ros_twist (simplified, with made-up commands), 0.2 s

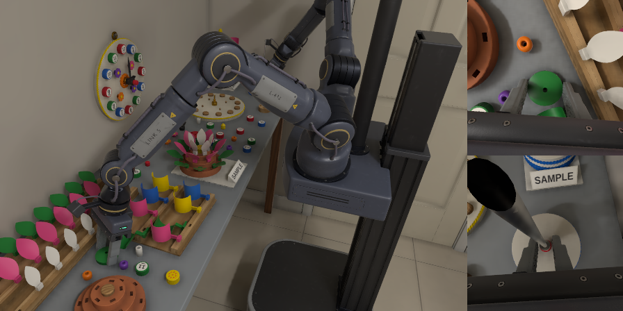R 405 -577 79, 55 -2 -84, -4 -100 0, 20. L 500 553 15, 14 22 -97, 85 -53 0, 50. Base. Camera 52 1056 680, 24 -81 -53, -95 -31 4

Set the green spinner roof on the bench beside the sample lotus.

right_twist: {linear: {x: 0.000, y: 0.000, z: 0.000}, angular: {x: 0.00, y: 0.00, z: 0.00}}
right_gripper: {position: 0.020}
left_twist: {linear: {x: 0.000, y: 0.002, z: 0.000}, angular: {x: 0.00, y: 0.01, z: 0.00}}
left_gripper: {position: 0.040}
cmd_vel: {linear: {x: 0.000, y: 0.000}, angular: {z: 0.00}}
